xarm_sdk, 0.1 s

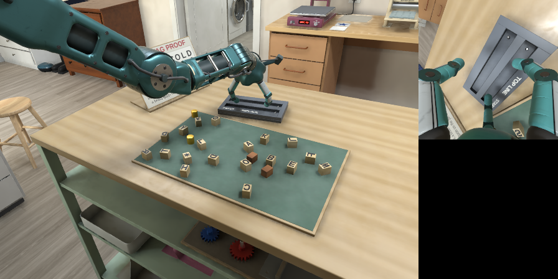R 749 -109 64, 45 6 -89, -88 -13 -46, 100, tips 0 -58 153, 50 29 153, -50 29 153. Base. Camera -90 -481 494, 69 46 -55, 52 -85 -6
arm.set_servo_cartesian([748.7, -108.5, 63.6, -152.9, -0.4, -81.7])
arm.set_gripper_position(574)
arm.move_thumb(0.0, -58.4, 153.0)
arm.move_index(50.4, 29.1, 152.6)
arm.move_middle(-50.3, 29.1, 152.6)
base.move(0.0, 0.0, 0.0)

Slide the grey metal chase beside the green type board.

arm.set_servo_cartesian([749.7, -108.5, 54.5, -152.8, 0.1, -81.7])
arm.set_gripper_position(575)
arm.move_index(50.5, 29.1, 151.8)
arm.move_middle(-50.4, 29.1, 151.8)
base.move(0.1, 0.0, 0.0)
